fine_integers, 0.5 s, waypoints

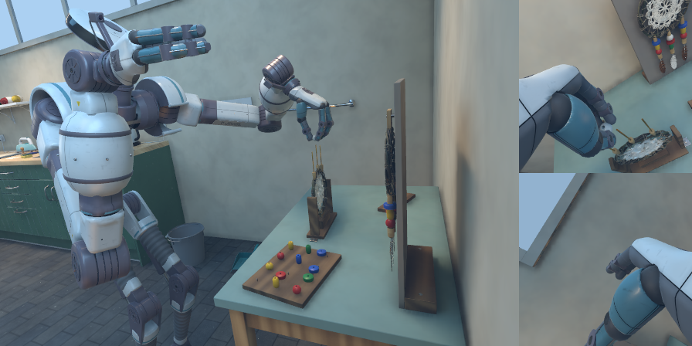R 739 -226 596, 73 68 3, 68 -72 -9, 119, tips 21 -14 152, 30 130 154, 6 130 155. L 687 309 328, 0 0 -100, -99 -16 0, 10, tips 21 -41 153, 34 -70 154, 9 -73 154. Base. Camera 1161 -660 501, -58 77 -25, 81 57 -13
73931,-22568,59590,-17533,-6069,-17458,11900,2129,-1361,15190,2995,12963,15359,574,13029,15450,68679,30883,32833,-23960,20311,36,1014,2103,-4118,15345,3391,-7031,15435,898,-7313,15423,0,0,0

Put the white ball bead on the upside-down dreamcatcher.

73955,-22604,59550,-17532,-6068,-17457,11900,2125,-1353,15192,2996,12954,15362,572,13023,15453,68759,29720,32233,-23985,20276,-8,0,2216,-5260,14945,3270,-6521,15215,862,-6786,15195,23,-8,2
